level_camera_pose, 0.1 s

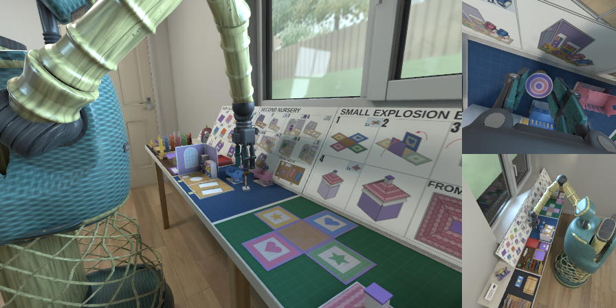R 46 257 848, 0 100 0, 48 1 -88, 48. Camera 304, -1 24 97, 100 5 0
R511564462500600500548501412048

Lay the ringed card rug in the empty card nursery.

R511559462500600500548500412044
